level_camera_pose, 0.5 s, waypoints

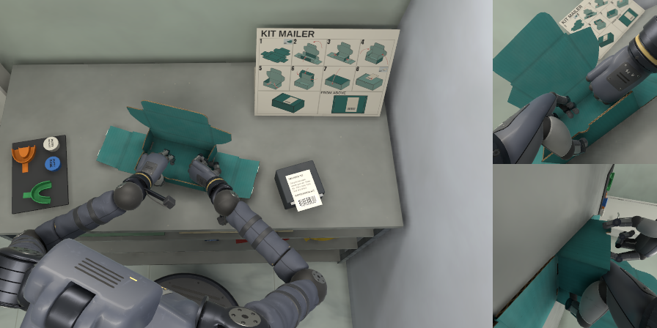R -107 1281 516, 18 49 85, -98 8 17, 0, tips 21 35 106, 19 49 109, 7 45 63, -10 43 56, -22 42 50. L -230 1248 462, 6 98 20, -32 21 -93, 48, tips 15 -16 124, 24 -78 125, 6 -78 125, -10 -40 66, -22 -39 60. Base. Camera 1314, 1 93 36, 100 -1 0
R473820379518549585402508517000t500500500i500500500m500500500r500500500l500500500 L442812366506598520468521407048t500500500i500500500m500500500r500500500l500500500 B500500500

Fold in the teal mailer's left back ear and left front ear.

R473824379518554582402508516000t499518489i505480482m500499500r500499500l501500500 L443812369506598520468521407037m500499500
